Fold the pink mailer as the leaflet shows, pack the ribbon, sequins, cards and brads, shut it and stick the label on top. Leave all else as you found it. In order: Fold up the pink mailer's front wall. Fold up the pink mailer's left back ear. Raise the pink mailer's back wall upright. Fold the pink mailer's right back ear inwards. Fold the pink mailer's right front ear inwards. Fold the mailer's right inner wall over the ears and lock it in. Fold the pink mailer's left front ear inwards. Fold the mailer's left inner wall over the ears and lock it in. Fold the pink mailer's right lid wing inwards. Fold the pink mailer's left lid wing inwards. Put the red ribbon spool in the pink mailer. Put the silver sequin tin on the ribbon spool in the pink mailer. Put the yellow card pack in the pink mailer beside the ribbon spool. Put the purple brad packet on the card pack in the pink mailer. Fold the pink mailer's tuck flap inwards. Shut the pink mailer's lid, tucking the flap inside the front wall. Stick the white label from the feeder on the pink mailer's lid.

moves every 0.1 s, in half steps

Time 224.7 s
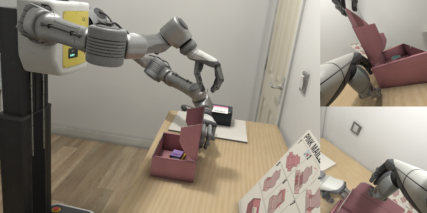C517 R549566537513599497598486483018t516533634i524567635m507568635r488568631e466527469 L552628550486584447480550584050t513482634i526416635m507416635r489456571e502578664

Rt501505500i500496500m500495500r500495500
Rt501505500m500495500r500495500
Rt501505500i500496500m500495500r500494500 Li500501501
Rt501504500i500496500m500495500r500494500
Rt501504500i500496500m500495500r500494500
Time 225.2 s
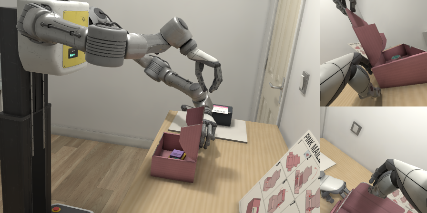C517 R549566537513599497598486483005t517540634i524562635m507561636r488560632e466527469 L552628550486584447480550584050t513482634i526417636m507416635r489456571e502578664

Rt501504500i500496500m500494500r500495500
Rt500502500i500495500
Rt500499500i500495500m500500499 Li500500499
Rt501506498i500499499m500498498r500497500
Rt501513496i499497498m500496498
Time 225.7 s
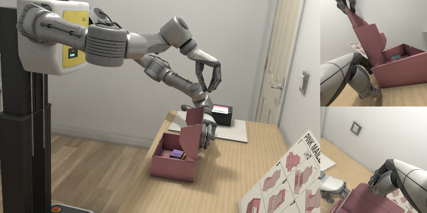C517 R549566537513599497598486483000t517540635i525557636m507557635r488555632e466527469 L552628550486584447480550584050t513482634i525417635m507416635r489456571e502578663

Rt502519493i499494497m499494498r500497498
R494500502500500498500t502518493i499493497r501495498
R480500505500500492500t502517493m499494497
R462502506497500484500t502517494r500497499
R450508509497500476500t502517494m500494497r500497499
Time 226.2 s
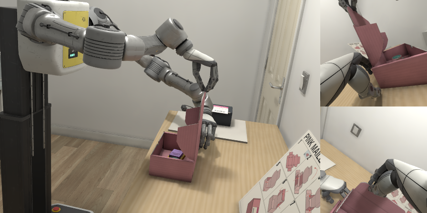C517 R546566538519598496597481484000t517543634i525557635m506556635r489554632e464529467 L552628550486584447480550584050t513482634i525417635m507416635r489456571e502578663

R444512509496500472500t502517494e477536483
R446518509496500470500t501517494e477540485
R452526507494500470500t501517494i498493497
R458536507494502468500t501517494r500496498
R462546504496502468500t502517494
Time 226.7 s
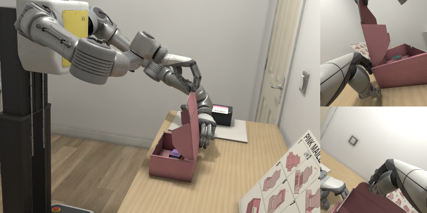C517 R535568540543590492589457486000t517543634i525557635m506556635r489554632e459540464 L551628550486584447480550584050t513482634i525417635m507416635r489456571e502578663

R470558502496500470500t502517494r500496498
R478566499496500470500t502517494r500497499e474572504
R486566499496502466500t502517493e474570506
R488560499496500464500t502518493e475566510
R492558498494500466500t500509497i500496499e479558511
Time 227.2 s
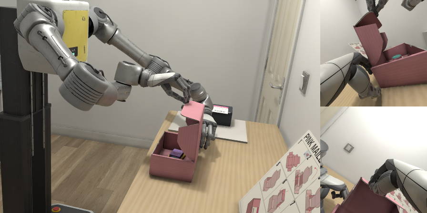C517 R530581540570571488570429488000t518549632i524556634m506557636r489552631e453557465 L552628550486584447480550584050t513482634i525417635m507416635r489456571e502578663

R498556500494500466500t499501500i500499500m500496499 L496496502
R508552500496500466500t499501500m500497499
R514548497496500468500t500502499
R510532499497500480500t500503499
Rt500504499r500502500 Li500500501
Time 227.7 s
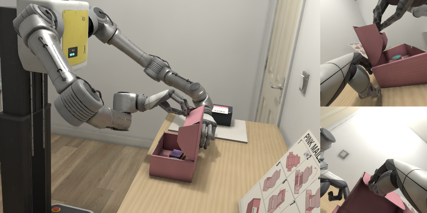C517 R532592540586550485549413492000t518547633i525557635m506555635r489552631e449569469 L552628550486584447480550584050t513482634i525417635m507416635r489456571e502578663

Rt500505499i499496499m500497499
Rt500506498i499496498
R498498500500500502500t500506498r500501500 Li500500499
R496490500501500510500t499497500i500504500m500506500r500509502
R496480502503500518500t496479501i502519501m500517501r500521502e507476490
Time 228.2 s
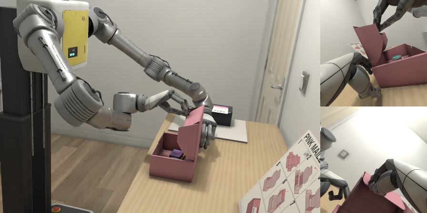C517 R532592540584552485551414492000t518547633i525559635m507556635r489556631e449568469 L552628550486584447480550584050t513482634i525416635m507416635r489456571e502578663

R494474502503500522500t495468501i501523501m500527501r500531501e509470489
R494472502503500524500t495472500i500524500m500523500r500521499e509470489
R494464500506500528500m500516499r500511499e511460487
R498454502506500534500m500515498r500506499
R502450502506500538500
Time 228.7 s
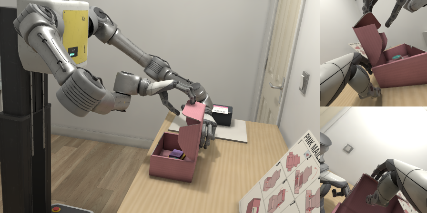C517 R531586540572568488567427489057t513514634i525587636m507587635r489586632e452559465 L552628550486584447480550584050t513482634i525416635m507416635r489456571e502578663

R506452502506500538500m500502500
R512454499506500538500m500495501
R516456497506500538500e526430498
R518460497506500538500e526428500
R522464499506500538500e526434506
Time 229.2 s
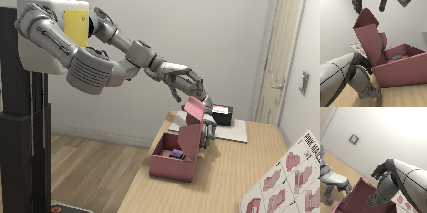C517 R533574540541591493590458485060t512513634i525588635m507589635r488589631e458542464 L552628550486584447480550584050t513482634i525416635m507416635r489456571e502578663

R540466496504500536500e529436512
R556466495504500534500e533440520
R560476496506502532500e534450524
R552490497506502532500
R540506496506500532500
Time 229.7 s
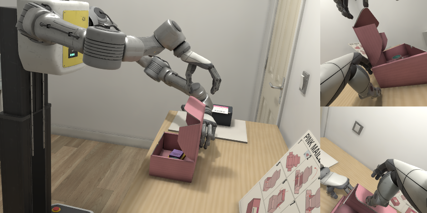C517 R545569538511599497598489483060t512513634i525588635m507589635r489589631e466528469 L552628550486584447480550584050t513482634i525416635m507416635r489456571e502578663

R528518496506500530500
R514516497503500520500
hold
hold
hold
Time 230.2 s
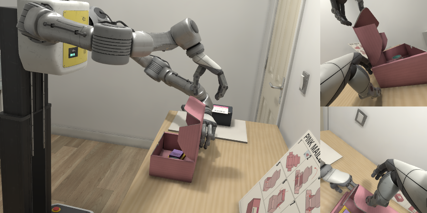C517 R549572538496600500599504483060t512513634i525588635m507589635r489589631e469526472 L552628550486584447480550584050t513482634i525416635m507416635r489456571e502578664

hold
R480514503500504500500
R462532504500508502500
R442542509
R431544512500502498500
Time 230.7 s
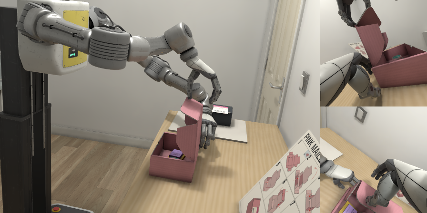C517 R542577539495600500598505480059t512513634i525588635m507589635r489589631e467530470 L552628550486584447480550584050t513482634i525416635m507416635r489456571e502578664

R427550514500500494500
R433556514497500490500e479544487
R445562511497500486500e479550491
R453564511495500480500e478560493
R460564508494500474500m500499500e476568497
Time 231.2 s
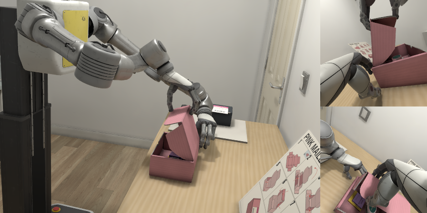C517 R527591542507600498598493480061t512512634i525589635m507590635r488589631e461542467 L552628550486584447480550584050t513482634i525416635m507416635r489456571e502578663

R468558506494500472500
R480538503497498482500
R490518503498498492500
Rt500505500i500498500r500497500
Rt501509500i499496500m500498500r500495500
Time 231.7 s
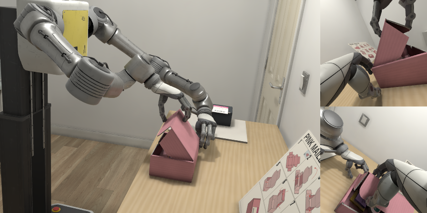C517 R523599543521598495596478481062t512511634i525589635m507590635r489589631e457552466 L552628550486584447480550584050t513482634i525416635m507416635r489456571e502578663

R500504500500500500500t500509500
R498514500498500492500t500508500i500495500m500497500r500499500
R494526500495500482500t500506500i500495500r500499500
R494532500495500478500t499504500i500497500
R494534500495500478500t499502499
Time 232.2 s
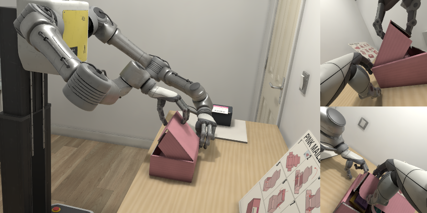C517 R523602543531595493593468481054t513516634i525586635m507587635r489586631e455557467 L551628550486584447480550584050t513482634i525416635m507416635r489456571e502578663

R494536502495500476500t499501499i500499500
R494536502495500478500t499500500e487536509
R498532500498500492500t499500500e494518504
R504526498502500508500t499501500i501500500m500501500e502500502
R508520498505500522500t499502500
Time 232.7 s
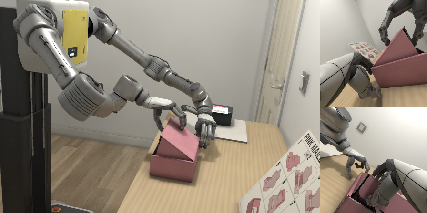C517 R522610543541591491589459482058t512513634i525587635m507587635r489585631e452564468 L552628550486584447480550584050t513482634i525416635m507416635r489456571e502578663

R508512498506500530500t499502500
R504506500503500524500t500503500i499499500
R502504500t500504500i499500500 Li500500501
Rt500504500
Rt500507499i500499500m500498500r500499500
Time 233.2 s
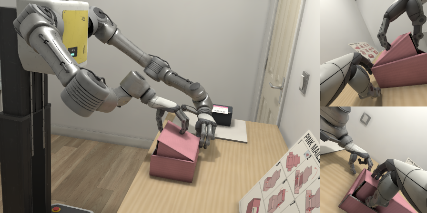C517 R523612543527596494594472481061t512511634i525587635m506589635r489585631e454561468 L552628550486584447480550584050t513482634i525416636m507416635r489456571e502578663

R500504500500500504500t500507500 Li501501500
R502508500503500516500t500502500i500499500m500499500r500500499
R502510498506500530500t500499500i500501500m500501500r500501500
R502504496506500534500t500499500r500502500e518462497
R498500494506500532500t500501500i500502500m500502501
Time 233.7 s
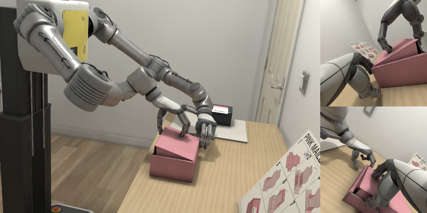C517 R522613543510600498598490480065t512508634i525588635m507590634r489586631e456557468 L552628550486584447480550584050t513482634i526416636m507416635r489456571e502578663

R494500494506500530500t500501500i500502500m500502500r500502500 Li500501499
R490504499506500526500t500498500i500503500m500504500r500504500
R490508501503500520500t499495500i499509500m500507500r500509500
R490510501501500514500t499492500i499512500m500511501r500513500
R492510500t499495500i499511500
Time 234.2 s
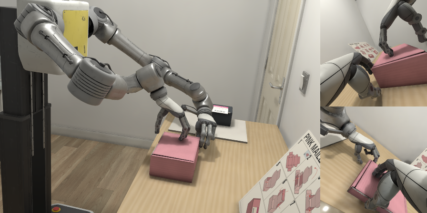C517 R520614542492600501598508480082t511502634i525601635m507599635r488598631e458552467 L552628550486584447480550584049t513482634i526417635m507416635r489456571e502578663

R494508502i500508500m499505501 Li500499500
Ri500501500
Ri500496500
R498504500 Li499500501
hold
R498496500t500501500i500498500m500499500r500498500 L500496502t500498500i500501500m500501500
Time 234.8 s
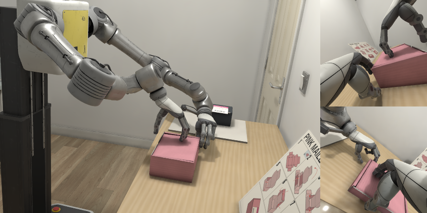C517 R519615543492600501598508480084t510501634i524601635m506601635r488601631e458553468 L552628550486584447480550584050t513482634i525416636m507416635r489456571e502578663

R498460496500496502500t501504500i500495500m500495500r500495500e503468490 L517486515500504500500t501495500i501505500m500505500
R499424490502490500500t501508500i500492500m500491500r500491500e501442480 L532472532500506498500t501492500i501508500m500508500
R501428476502480498500t502510500i500490500m500489500r500490500 L529466550t502490500i500510500m500510500
R500456466500470496500t502511500i500490500m500489500r500490500 L518470563500502500500t502490500m500510500e506482534
R499478458500464494500t502510500i500490500m500489500r500490500 L510472568502502500500t500497500i500506500m500505500
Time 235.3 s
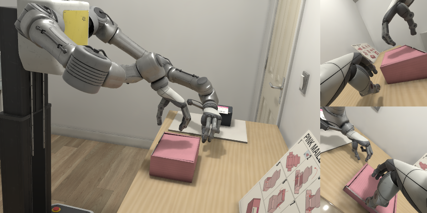C517 R520603538493600500600507494060t512512634i524589635m506588635r488589631e454542461 L557622559486584447483550585027t515471634i526427636m507428635r489456571e503574668

R499488458502462494500t502510500i500490500m500490500r500489500 L510472566504502500500t500497500i500504500m500504500
R499494456502462496500t502509500i500494500m500495500r500495500 L512474559510504499500t500497499i500503499
R501494456502462496500t500502500i500495500m500495500r500495500 L513474553516504499500t501487497i499506498m500506498r500500498
R501494456502464496500t500502500i500496500 L513476541522506497500t500499500i500501500m499500500r500500501
R499494458502464496500t500499500i501500500m501500500 L510482533524506495500t500498500i500502500m500502500r500500501
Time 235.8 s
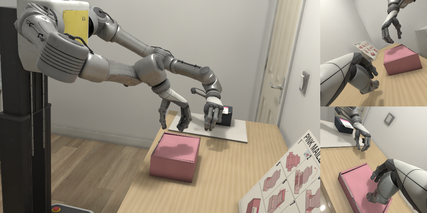C517 R520601527497600499596503528039t514522634i524578635m506577635r489577631e442534451 L561616574485589457486541590012t517462633i525434634m507434634r489456570e505566677

R497494456500464496500t501510498i500496499m500498499 L510482525524506495500t499505502i500498501m500498501e524452497
R497494454500462496500t500501500i500499500m500499500 L509484523524506497500e524452493
R495496452500462498500t500500501m500499500 L509484523524506497500
R495496450500462498500t500508499i500495500m500497500 L507484524524506495500t500501500m500499500
R493496450500464498500t500500501i500500501m500500501 L509484523524506495500
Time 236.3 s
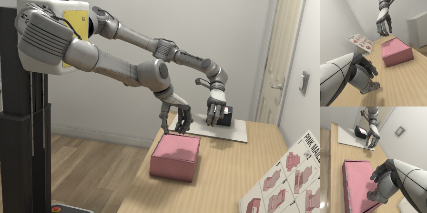C517 R520600514500600499581501559032t515527634i525575635m507576635r489577631e434522447 L564613581488597478493522597019t516467635i525432635m507432635r489456571e510555678

R491496448500464500500t500498500i500501500m500501500e496442500 L509484523524506495500
R491498448498462500500e502448504 L509484523524506497500
R493498448498462498500e506466506 L507486524524506497500
R491498450498462500500 L507486524524508495500
R491496450498462500500 L507486520522506495500
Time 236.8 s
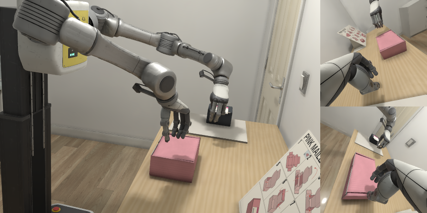C517 R519600500502600499558500582035t514525634i525576635m507576635r489577631e432512447 L567610588491600499499501600020t516468634i525432635m507431635r489456571e513546675

R489498453498462500500 L505490514514504497500
R489498453498462500500
R489498451498462500500
R491498454500464500500
R494498472500476502500 L498498502
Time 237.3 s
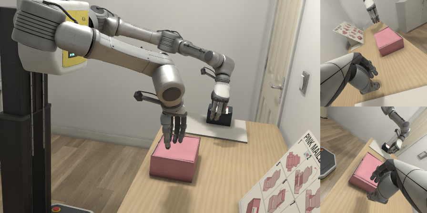C517 R517600487504600499528500596035t514525634i525576635m507577635r489577631e431517446 L568609589492600506501494600020t516468634i525432635m507431635r489456571e514543674

hold
hold
R496498502498500500500
hold
R498498502
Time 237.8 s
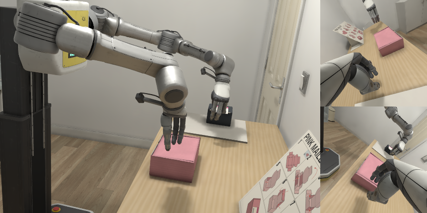C517 R516600486503600499523500597035t514525634i525576635m507576635r489577631e432518446 L568609589492600506501494600020t516468634i525432635m507431635r489456571e514543674

Lt500501500i500497501
Lt498510502i499487503m499507496
Lt496525502i497472502m499520475
Lt495534500i496465499m500521458
Lt495531497i493471496m501510456
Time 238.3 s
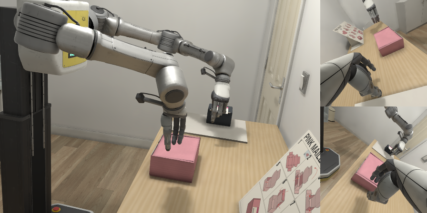C517 R517600486503600499523500597035t514525634i525576635m507576635r489577631e432518446 L568609589492600506501494600048t511492637i523403638m506452607r489456571e514543674

Li494485496m501501477
Lm500501492
Lm500500496
hold
L500494508508502498500t501494501i500503501
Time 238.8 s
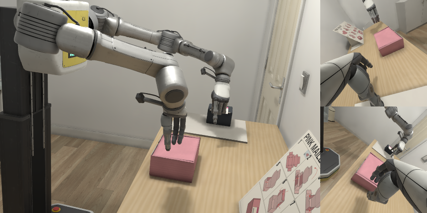C517 R517600486503600499523500597035t514525634i525576635m507576635r489577631e432518446 L568609589492600506501494600072t509510633i517390635m506453581r489456571e514543674

L507488522522506497500t502490501i500506500
L512482531532508494500t502488501i500509500
L514480533536508494500t502489500i500509499
L514480535536508492500t502490500i500509500
L514480535536510492500t502490500i500510500
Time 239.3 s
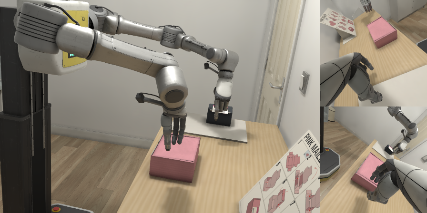C517 R517600485503600499523500597035t514525634i525576635m507576635r489577631e432518446 L572605597498595531506469595048t511493634i517404635m506453580r489456571e517536668

L512482537536510494500t502490500i500510500
L512482535536510494500t502490500i500510500e509470457
L514482535536510492500t501490500i499510500
L514482535536510492500t501492500i499511500
L512484535536508494500t501493500i500505500
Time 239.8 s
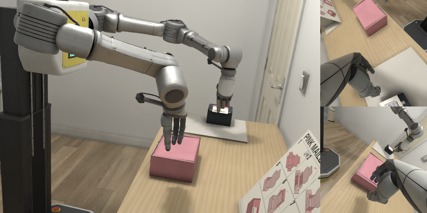C517 R517600485503600499523500597035t514525634i525576635m507576635r489577631e432518446 L576600608508580559511441580025t514478634i516420636m506453580r489456571e519529660

L512484535536508494500t501495500i500505500
L512484537536510494500t500498500i500504500
L512484537536510492500t500501500i500502500
L510488529528508494500t500493498i501509498m500500499r500500499
L503492516514504497500t500499500i500502500m500499500r500501500
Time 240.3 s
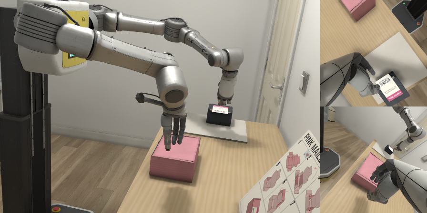C517 R517600485503600499523500597035t514525634i525576635m507576635r489577631e432518446 L580596617517559579512419558016t515473634i517427635m507453580r489456571e520526653

Lt500497500i500503500r500501500
Lt500492499i501509498m500500498r500500498
Lt500501500i500498500m500500501r500499500
Li499495501m500500501
Lt499505501
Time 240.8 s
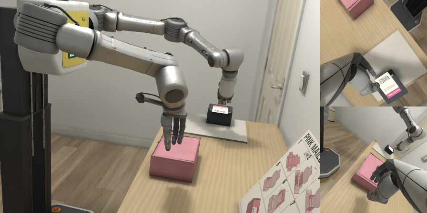C517 R517600486503600499523500597035t514525634i525576635m507576635r489577631e432518446 L581595618517557580512418556011t515469633i517430635m507453580r489456570e520526653

L498500504
hold
hold
hold
L498526506
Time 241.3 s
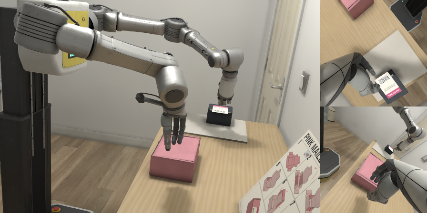C517 R517600486503600499523500597035t514525634i525576635m507576635r489577631e432518446 L581596618517557580512418556016t515472634i517427636m507453580r489456571e520526653

L499552510
L501566514e495538486
L501562518e497534486
L504558526
L504552536
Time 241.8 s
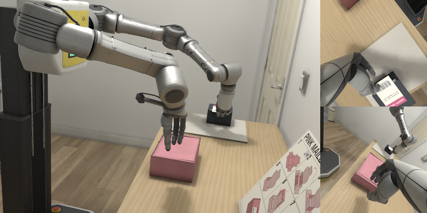C517 R517600485503600499523500597035t514525634i525576635m507576635r489577631e432518446 L582612622517557580512418556016t515472634i517427636m507453580r489456571e519534652

L504530540
L504512540
L504502538
L504502534
L501500522
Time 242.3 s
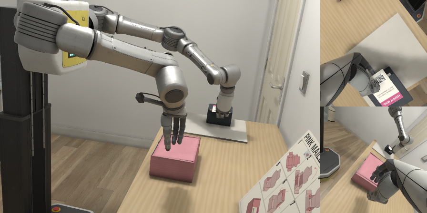C517 R516600486503600499523500597035t514525634i525576635m507576635r489577631e432518446 L584616631517557580512418556016t515472634i517427636m507453580r489456571e518537657

hold
L496498502
hold
Lt501498500i500503500
L498498502t501495500i500506500
Lt501495500i500506500
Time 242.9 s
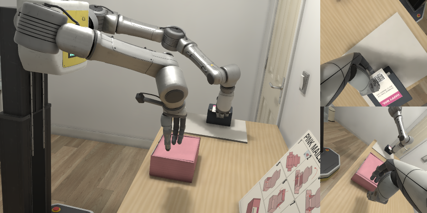C517 R517600486503600499523500597035t514525634i525576635m507576635r489577631e432518446 L584616631517557580512418556011t515469634i517431636m507453580r489456571e518537658

Lt500496500i500506500
Lt501496500i501506500
Li501506500
Lt501496500i501506500
Lt500496500i500506499
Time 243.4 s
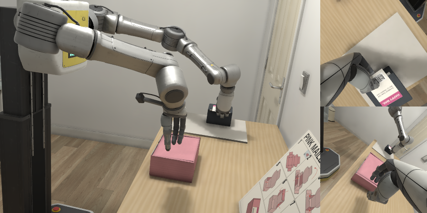C517 R517600486503600499523500597035t514525634i525576635m507576635r489577631e432518446 L584616631517557580512418556000t516463634i518440636m507453580r489456571e518537658

Lt500496500i500506499
Lt500496500
Lt500496500i500502500
Lt500499500
Lt501491497i502509497m500500498r500500499
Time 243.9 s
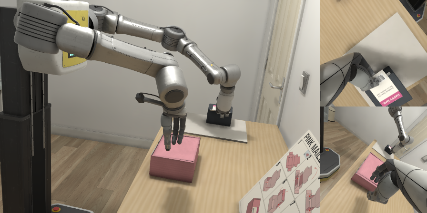C517 R516600485503600499523500597035t514525634i525576635m507576635r489577631e432518446 L584616631517557580512418556000t517460635i518444636m507453580r489456571e518537658

Lt501483493i503517492m500500496r500500497
Lt502478491i504521490
Lt502478491i504519490m500500497r500500497
Lt502478491i504519491m500500497r500500497
Lt502478491m500500497r500500497
